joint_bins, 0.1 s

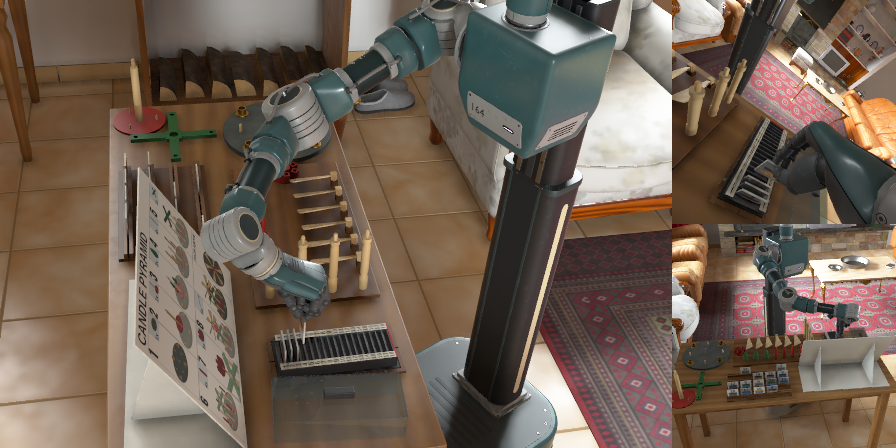R joints 69 9 -72 53 103 -102 -107, 522 40 123, -6 2 -100, -88 47 6, 0, tips 15 38 124, 24 51 125, 7 52 125, -10 43 56, -22 42 51. Torso joints 708. Base. Camera 1134 878 1155, -48 -61 -63, -81 59 5

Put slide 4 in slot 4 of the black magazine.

126 125 127 121 126 128 124 0 128 128 128 128 128 128 128 128 128 128 128 128 128 128 128 128 128 128 128
